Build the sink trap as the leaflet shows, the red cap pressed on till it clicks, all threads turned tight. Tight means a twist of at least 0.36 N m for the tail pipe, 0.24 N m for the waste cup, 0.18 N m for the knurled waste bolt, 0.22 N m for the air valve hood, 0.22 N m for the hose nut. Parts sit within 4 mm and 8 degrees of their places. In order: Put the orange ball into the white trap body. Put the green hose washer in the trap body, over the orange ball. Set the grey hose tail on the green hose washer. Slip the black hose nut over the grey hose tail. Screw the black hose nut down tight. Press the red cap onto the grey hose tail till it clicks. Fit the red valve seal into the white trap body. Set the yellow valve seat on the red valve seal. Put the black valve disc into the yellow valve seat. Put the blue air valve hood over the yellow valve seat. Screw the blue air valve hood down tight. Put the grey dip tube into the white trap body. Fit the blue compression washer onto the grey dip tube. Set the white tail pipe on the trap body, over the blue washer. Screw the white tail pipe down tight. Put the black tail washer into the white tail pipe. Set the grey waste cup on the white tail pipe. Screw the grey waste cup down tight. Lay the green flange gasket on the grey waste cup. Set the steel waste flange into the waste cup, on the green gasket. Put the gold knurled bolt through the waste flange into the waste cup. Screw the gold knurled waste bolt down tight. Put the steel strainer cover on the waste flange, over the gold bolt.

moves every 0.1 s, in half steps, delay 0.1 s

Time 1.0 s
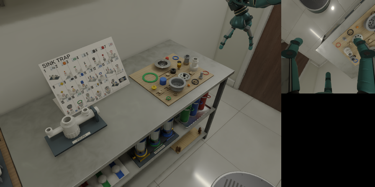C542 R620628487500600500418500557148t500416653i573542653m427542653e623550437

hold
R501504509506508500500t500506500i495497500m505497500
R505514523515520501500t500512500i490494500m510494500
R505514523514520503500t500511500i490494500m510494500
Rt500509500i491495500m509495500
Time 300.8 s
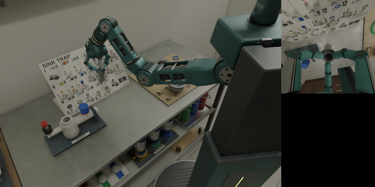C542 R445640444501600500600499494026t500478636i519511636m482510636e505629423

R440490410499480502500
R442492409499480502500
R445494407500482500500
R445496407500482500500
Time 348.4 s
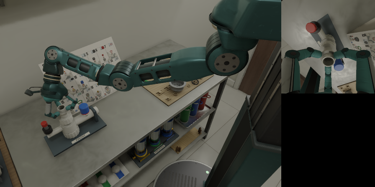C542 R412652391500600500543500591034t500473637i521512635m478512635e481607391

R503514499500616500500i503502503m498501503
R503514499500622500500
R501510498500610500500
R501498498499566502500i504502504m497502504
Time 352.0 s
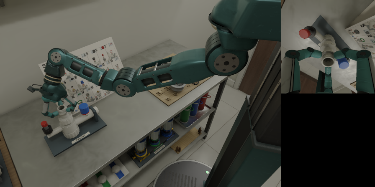C542 R412653391500600501566499575036t500473636i521512634m476514636e484613390

R503512497498620499500
R501502496500588500500t500501500i503502505m502499500
R501490496500540500500
R501490498500476500500m502499499
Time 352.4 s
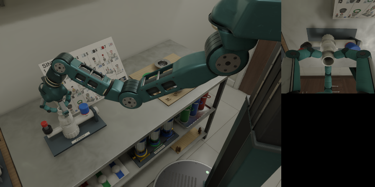C542 R412652391501600501599499515036t500474636i522513636m477513636e488622383

R500494500500420500500m501500500
R501498503500390500500i499500499
R499498504497382501500i499499498m499500500
R497498501497388501500
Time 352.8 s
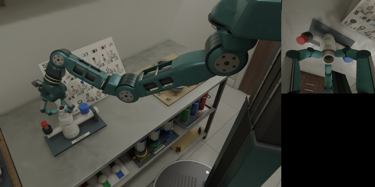C542 R413651391501600501574498568036t500474636i524514638m478513636e486618387

R498498499497398501500
R499500497499414502500
R500500500499452502500
hold
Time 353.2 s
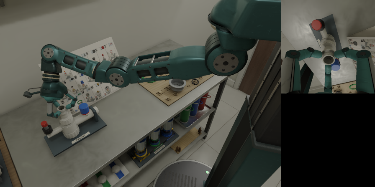C542 R412651391500600500514500599036t500474636i523513637m478513636e479603391

hold
R500500500
R500504500501500498500
R500516500
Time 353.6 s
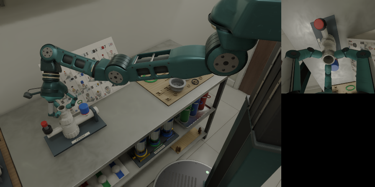C542 R413651391500600500512500599036t500474636i523513637m477513636e478600392

R498522499501512498500
R500516500498542499500
R500516500499572497500t500499501m500500501
R502516501501590498500
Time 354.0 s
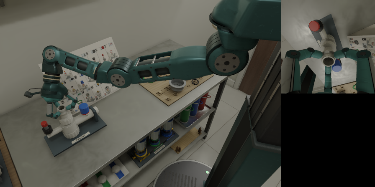C542 R412652391500600500531500595035t500475636i522513635m478513635e480603391

R502516501501606498500
R503516499499618497500m499500502
R503516499498622499500t500499502i501501502
R501510498500600500500t500498502
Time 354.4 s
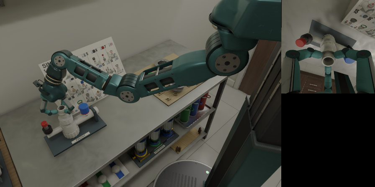C542 R412652391500600499589500545034t500474635i522513635m478513635e487619387

R501498498500554500500i502501503m498501503
R501492498501496498500t500498502
R500492500501434498500t500500501
R501496503500396500500t500501499m500500499
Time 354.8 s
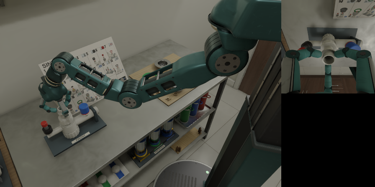C542 R412652390501600500597499524038t500473637i523514638m477513638e488622384

R501498503499382502500t500501499i499500499
R499498502499386502500
R497498501500396500500
R498500499498408499500
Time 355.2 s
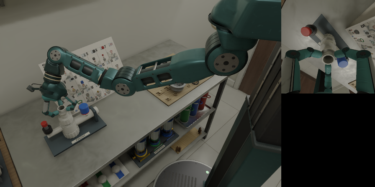C542 R413651391501600500547499588037t500473637i523513637m477513637e483612390

R499508497498438499500
R500520500
R500520500500522500500
R500516500500562500500
